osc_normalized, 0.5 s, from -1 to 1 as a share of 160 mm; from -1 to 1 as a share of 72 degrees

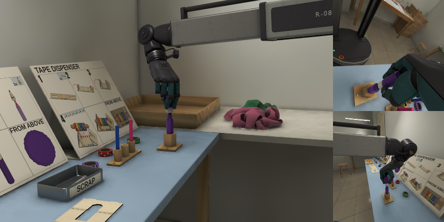R 640 -253 941, 3 -3 -100, -54 84 -4, 11, tips 14 34 121, 24 64 122, 2 58 122, -8 28 65, -17 32 56. Base. Camera 516 857 1117, 12 -98 -17, -99 -12 -1

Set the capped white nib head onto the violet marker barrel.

[-0.007, 0.003, -0.121, 0.006, 0.010, -0.061, 1.00, -0.009, -0.064, 0.037, 0.000, 0.033, 0.010, 0.006, 0.035, 0.019, 0.000, 0.000, 0.000, 0.000, 0.000, 0.000, 0.000, 0.000, 0.000]
